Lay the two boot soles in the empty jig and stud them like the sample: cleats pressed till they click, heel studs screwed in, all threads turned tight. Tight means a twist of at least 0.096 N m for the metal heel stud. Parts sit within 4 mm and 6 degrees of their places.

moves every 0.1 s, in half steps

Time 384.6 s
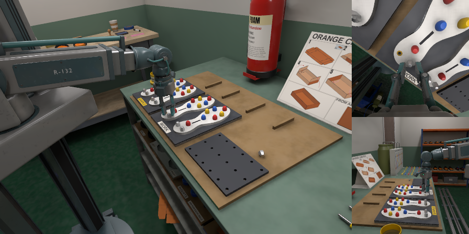C533 R478614441500600500596500473024e457553428

R529466478492466490500
R544470466484442487500
R556476458480422487508
R562482452473412490500
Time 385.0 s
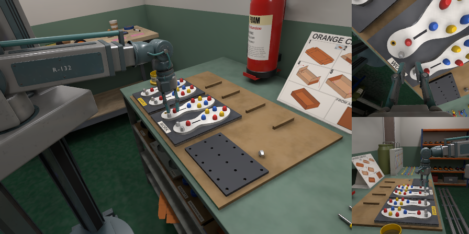C533 R485609436507600494600493502024e459549427

R566486450467408493500
R566488450463408498500
R566492450461408501500
R566494450458410506500
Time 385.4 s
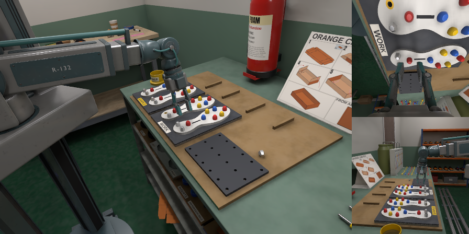C533 R496606427517597481584496555032e465549426

R564494449456410509500
R564496449454412513500
R564496449453414517500
R563498451450416522500
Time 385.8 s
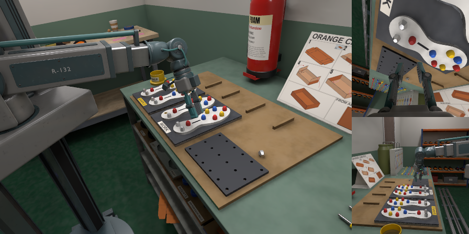C533 R507606418524591467544520587032e471551426

R565498452449416527500
R563500451447418530500
R563500451448420533500
R563502451445424536500
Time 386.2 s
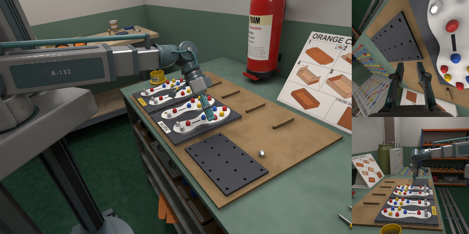C533 R518606410529583453494551586032e479554426

R563502451445426540500
R563504451443428544500
R562506452443430547500
R562506452444432549500
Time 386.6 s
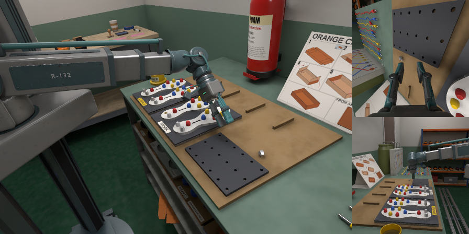C533 R529606401533573440447567553032e488560426

R561508451442436553500
R561510451442438555500
R559512453440440559500
R560516456441444562500
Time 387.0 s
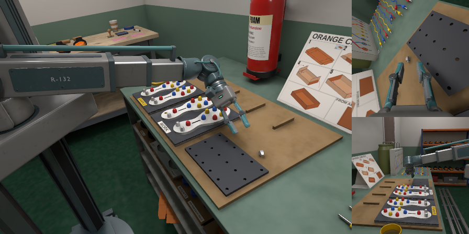C533 R540608393535562430416554505032e497567424

R557520456440446563500
R555526460441450564500
R548530462445454562500
R535532472462470547500
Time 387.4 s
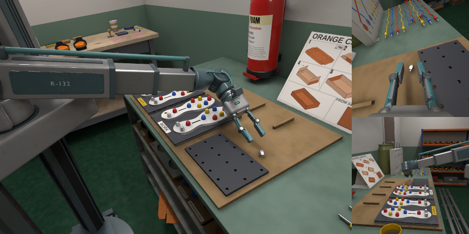C533 R548611386537551422407519469032e505577422

R521530483
R508522491493496510500
hold
hold
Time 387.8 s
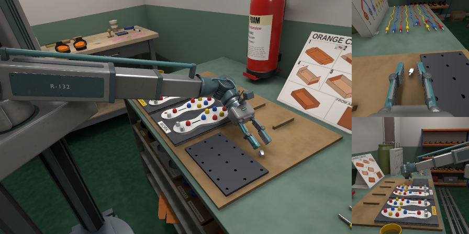C533 R552616383536547420409499458032e508582421

hold
hold
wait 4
R501494498513512492500
R501490496526524481500
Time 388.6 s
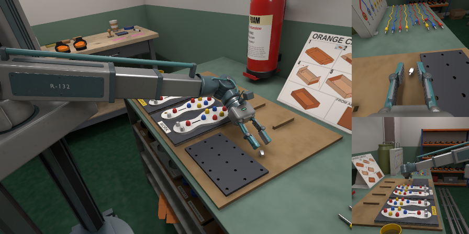C533 R552616383535549420408503462032e509581421

R502490494542538472500
R499494494550546468500
R499498494552552467500
R499500497552556467500
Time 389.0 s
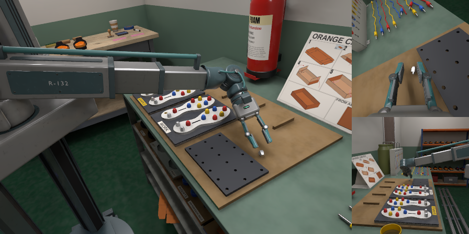C533 R552615382525565429404528492032e513573417

R499502497553558470500
R499500497552560472500
R499500497550562475500
R499500497548564478500
